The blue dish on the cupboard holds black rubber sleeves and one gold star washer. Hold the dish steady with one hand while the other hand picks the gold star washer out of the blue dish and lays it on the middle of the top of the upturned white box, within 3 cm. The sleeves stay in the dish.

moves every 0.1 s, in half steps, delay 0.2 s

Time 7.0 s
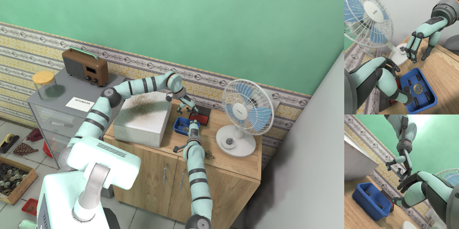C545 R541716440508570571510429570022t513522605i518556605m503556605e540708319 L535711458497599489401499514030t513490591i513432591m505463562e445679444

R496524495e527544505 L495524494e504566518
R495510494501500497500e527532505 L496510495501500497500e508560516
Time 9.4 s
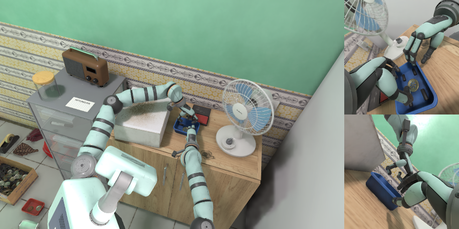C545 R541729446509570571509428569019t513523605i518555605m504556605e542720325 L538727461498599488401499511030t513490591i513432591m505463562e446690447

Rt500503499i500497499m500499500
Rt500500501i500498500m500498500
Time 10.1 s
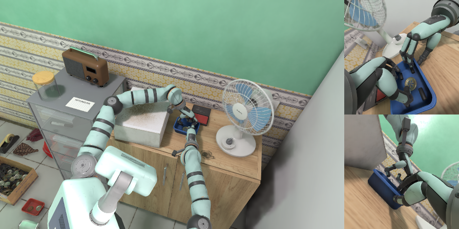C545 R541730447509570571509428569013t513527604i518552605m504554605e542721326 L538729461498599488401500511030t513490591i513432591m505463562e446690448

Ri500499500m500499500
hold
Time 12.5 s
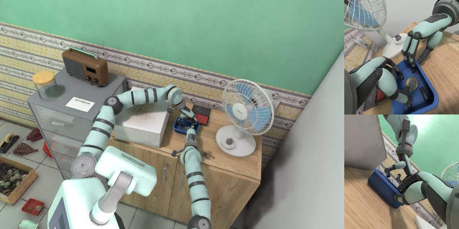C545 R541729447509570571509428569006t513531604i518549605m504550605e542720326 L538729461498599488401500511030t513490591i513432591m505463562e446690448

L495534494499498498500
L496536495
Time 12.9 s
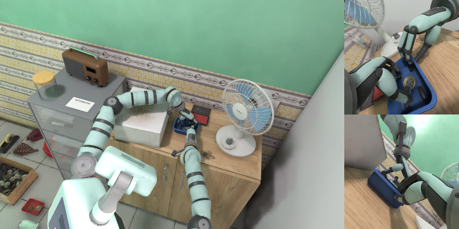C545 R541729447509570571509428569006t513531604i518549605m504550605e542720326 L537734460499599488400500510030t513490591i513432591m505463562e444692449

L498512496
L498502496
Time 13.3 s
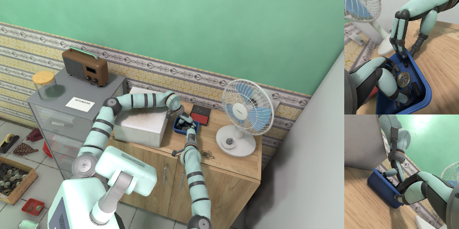C545 R541729447509570571509428569007t513530604i518549605m504550605e542721326 L537739460499599488400500510029t513490591i513432591m505463562e444694449

Lt501495500i501505500
hold
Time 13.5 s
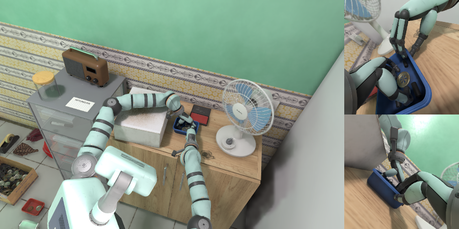C545 R541729447509569571509428569007t513530604i518549605m504550605e542721326 L537739460499599488400500510029t513490591i513432591m505463562e444694449

Ri500499500 Lt501495500i501505500
Li500505500
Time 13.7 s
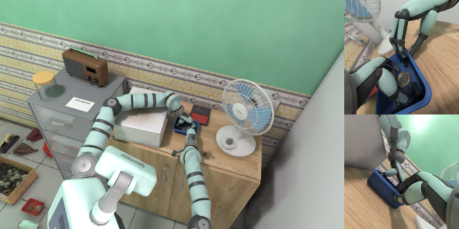C545 R541729447509570571509428569007t513530604i518549605m504550605e542721326 L537739460499599488400500510026t513488591i513435591m505463562e444694449

Li500505500
Lt499501500i500501500
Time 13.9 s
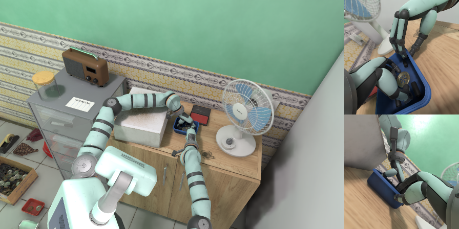C545 R541729447509569571509428569007t513530604i518549605m504550605e542721326 L537739460499599488400500510022t514485590i514438591m505463562e444694449

Lt499498500i500503499m500500498
Lm500500497
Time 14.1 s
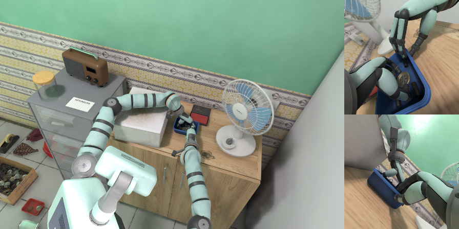C545 R541729447509569571509428569007t513530604i518549605m504550605e542721326 L537739460499599488400500510022t513486590i514439592m505463562e444694449

Lt500496500i501504499
Lm500500497
hold
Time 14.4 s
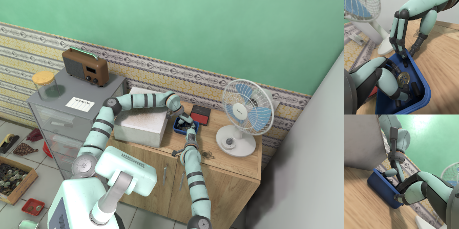C545 R541729447509569571509428569007t513530604i518549605m504550605e542721326 L537739460499599488400500510021t513485591i514439591m505463559e444694449

Lt500497499m500500497
L498492496
Rt501503499 L498484496
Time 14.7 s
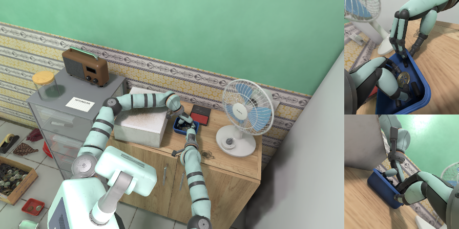C545 R541729447509569571509428569007t513530604i518549605m504550605e542721326 L537739460499599488400500510021t514485591i514439591m505463558e444694449

Ri500498499 L499478498t500497499m500500498
L498474496e512486492
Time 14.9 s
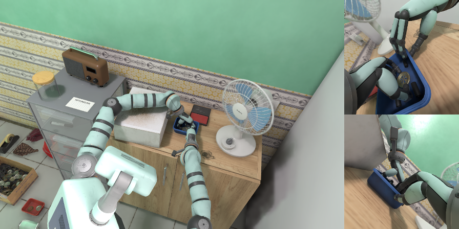C545 R541729447509569571509428569006t513531604i518549605m504550605e542721326 L537738460499599487400500510021t514484591i514439592m505463556e444693449

Rt500502500 L500468496e514486493
L500460496
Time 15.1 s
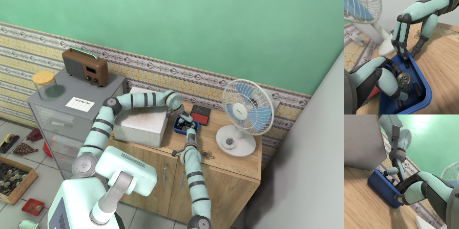C545 R541729447509569571509428569006t513531604i518549605m504550605e542721326 L537736460499599487400500510021t514484591i514439592m505463555e444692448

L498458496
L497460499
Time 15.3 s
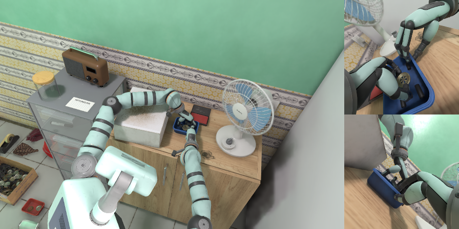C545 R541729447509569571509428569006t513531604i518549605m504550605e542720326 L537733460499599488400500510021t514484591i514439592m505463555e445690448

L498474496
hold
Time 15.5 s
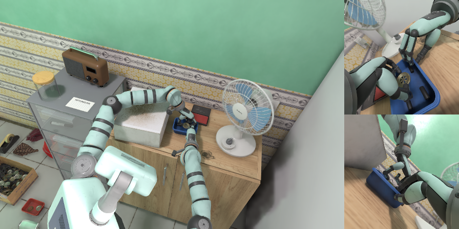C545 R541729447509569571509428569006t513531604i518549605m504550605e542720326 L537729460499599487400500510021t514484591i514439592m505463555e445689447

hold
L499496498
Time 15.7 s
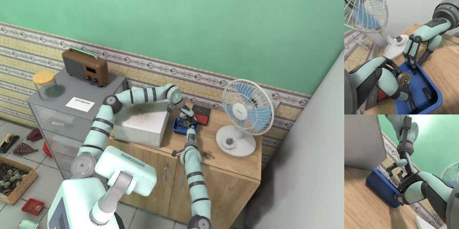C545 R541729447509569571509428569006t513531604i518549605m504550605e542720326 L537727460499599487400500510021t514484591i514439592m505463555e445689447

hold
L498492496
L495476498
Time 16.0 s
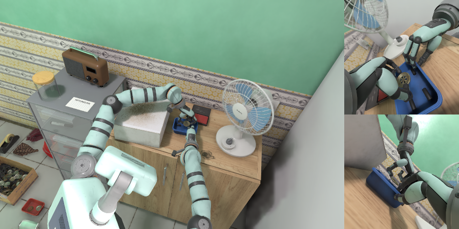C545 R541729447509570571509428569006t513531604i518549605m504550605e542720326 L537727460499599487400500510021t514484591i514439592m505463555e445689447

L488456499503498501500
L475434499503496501500
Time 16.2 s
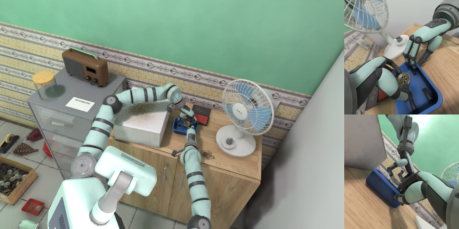C545 R541729447509570571509428569006t513531604i518549605m504550605e542720326 L537726460499599487400500510021t514484591i514439592m505463555e445688447

L461416501500494500500
L443416505500492500500
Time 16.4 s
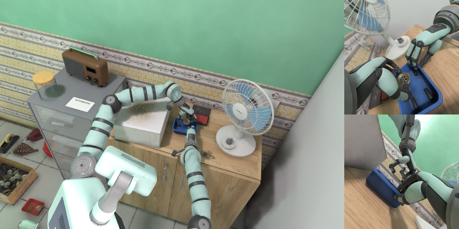C545 R541729447509570571509428569006t513531604i518549605m504550605e542720326 L536720461499599488400500509021t514484591i514439592m505463555e443686446

L429428510500492500500
L418444510500492500500
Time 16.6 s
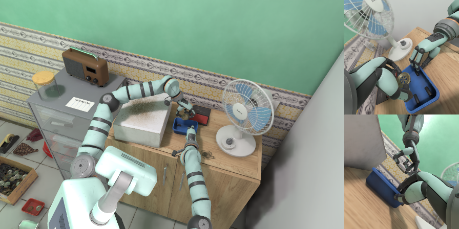C545 R541729447509569571509428569006t513531604i518549605m504550605e542720326 L531711461500599488400500506021t514484591i514439592m505463555e438683446

L412456511499492503500
L406470512499492503500
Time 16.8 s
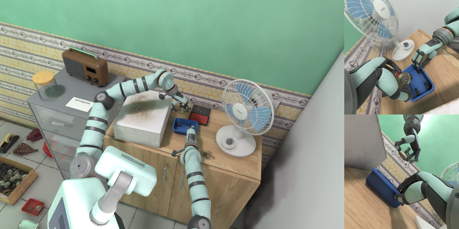C545 R541729447509569571509428569006t513531604i518549605m504550605e542720326 L522704463500599488400501503021t514484591i514439592m505463555e431683446

L402484514501494502500
L400500515501494502500
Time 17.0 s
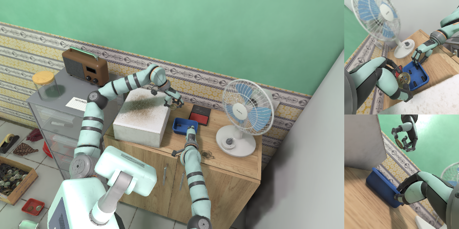C545 R541729447509569571509428569006t513531604i518549605m504550605e542720326 L512700464500599488400500499021t514484591i514439592m505463555e423684447

L404510513498492501500
L414522510498494501500
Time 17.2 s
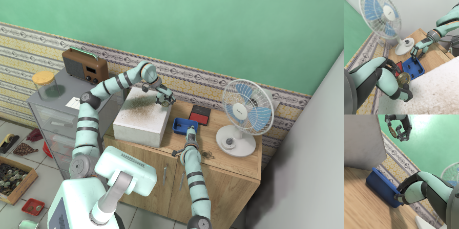C545 R541729447509569571509428569006t513531604i518549605m504550605e542720326 L501699466501599489400500497021t514484591i514439592m505463555e415688447

L428530508501496502500
L452528506
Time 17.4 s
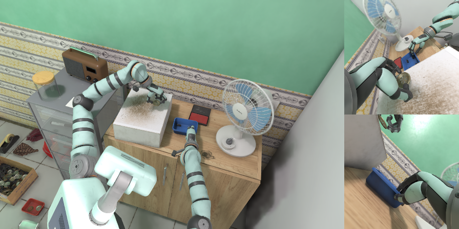C545 R541729447509569571509428569006t513531604i518549605m504550605e542720326 L491701468502599488400501494021t514484591i514439592m505463555e407693446

L474522501
L488520499
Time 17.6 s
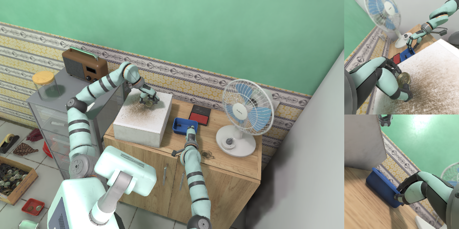C545 R541729447509570571509428569006t513531604i518549605m504550605e542720326 L484705469501599489400501492021t514484591i514439592m505463555e402696445

L496518497
L499512498
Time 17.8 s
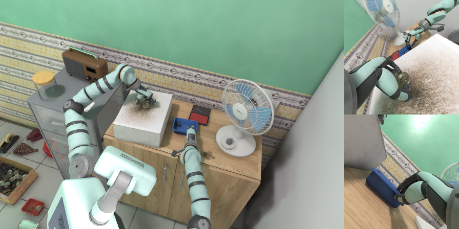C545 R541729447509570571509428569006t513531604i518549605m504550605e542720326 L482708469501599488400500492021t514484591i514439592m505463555e400697444

L499506498
L498502496
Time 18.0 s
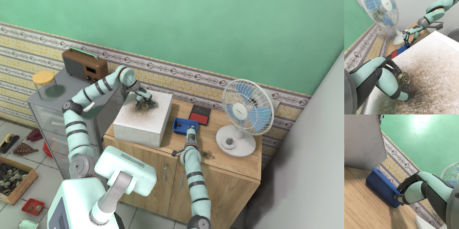C545 R541729447509570571509428569006t513531604i518549605m504550605e542720326 L482710469501599488400500492021t514484591i514439592m505463555e399697444

hold
hold
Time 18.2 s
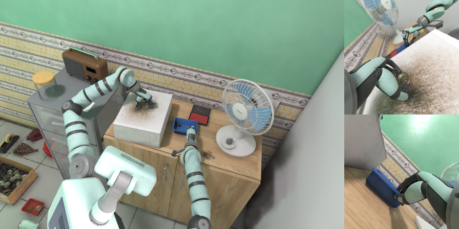C545 R541729447509570571509428569006t513531604i518549605m504550605e542720326 L482711469501599488400500492021t514484591i514439592m505463555e399698444

hold
Rt500501500i500499500 Lt500499499i500503499
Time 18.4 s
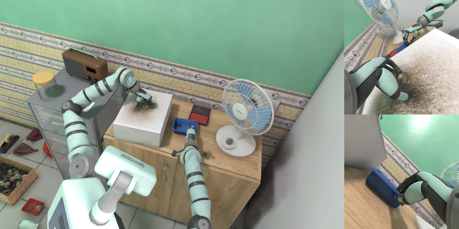C545 R541729447509570571509428569006t513531604i518549605m504550605e542720326 L482712469501599488400500492021t514484591i514439592m505463555e399698444

Rt499500500i500499500 Lt500499500i500501500
Rt500499500i500501500m500501500 Lt500501500i500499500
